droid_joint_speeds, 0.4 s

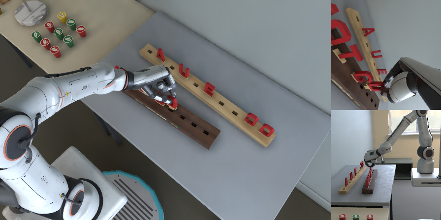R joints -24 3 135 -102 53 63, 557 9 147, 13 -65 -75, 99 8 11, 0, tips 22 53 176, 23 80 178, 9 64 89, -14 60 80, -31 59 72. Torso joints 530. Base. Camera 193 -308 1035, 31 30 -90, 66 -75 -2

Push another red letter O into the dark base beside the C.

[-0.02, 0.00, 0.01, 0.00, 0.01, 0.01, 1.00, 0.004, 0.000, 0.000, 0.000, 0.000, 0.000, 0.000, 0.000, 0.000, 0.000, 0.003, -0.002, 0.000, 0.000, 0.000, 0.000, 0.000, 0.000, 0.000]
